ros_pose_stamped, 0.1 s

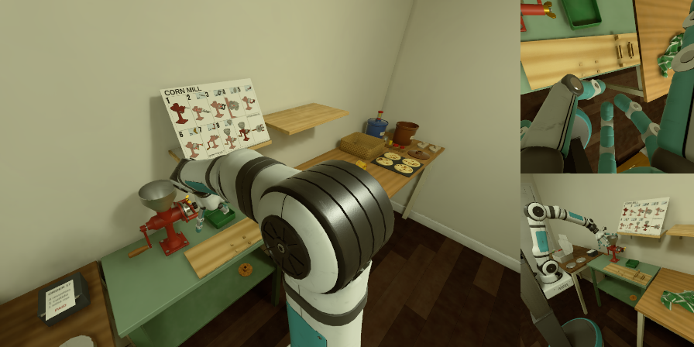R 591 -65 327, 39 -45 -81, -80 -60 -5, 20, tips 0 -18 147, 112 -37 130, 11 14 146, -11 15 147, -113 -36 129. Base. Head -32 32. Camera 17 139 820, 71 -45 -53, -54 -84 0
pose: {position: {x: 0.5912, y: -0.0654, z: 0.3266}, orientation: {x: 0.849, y: -0.429, z: 0.286, w: 0.118}}
gripper: {position: 0.0200}
thumb: {thumb_x: 0.0000, thumb_y: -0.0181, thumb_z: 0.1466}
index: {index_x: 0.1124, index_y: -0.0367, index_z: 0.1296}
middle: {middle_x: 0.0106, middle_y: 0.0142, middle_z: 0.1463}
ring: {ring_x: -0.0110, ring_y: 0.0145, ring_z: 0.1465}
little: {little_x: -0.1126, little_y: -0.0365, little_z: 0.1290}
base: {forward: 0.0000, left: 0.0000, turn_left: 0.000}
head: {pan: -0.565, tilt: 0.561}

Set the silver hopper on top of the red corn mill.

pose: {position: {x: 0.5828, y: -0.1127, z: 0.3131}, orientation: {x: 0.830, y: -0.467, z: 0.271, w: 0.139}}
gripper: {position: 0.0198}
thumb: {thumb_x: 0.0000, thumb_y: -0.0183, thumb_z: 0.1465}
index: {index_x: 0.1126, index_y: -0.0364, index_z: 0.1298}
middle: {middle_x: 0.0110, middle_y: 0.0144, middle_z: 0.1462}
ring: {ring_x: -0.0107, ring_y: 0.0143, ring_z: 0.1464}
little: {little_x: -0.1127, little_y: -0.0364, little_z: 0.1289}
base: {forward: -0.0002, left: 0.0002, turn_left: 0.000}
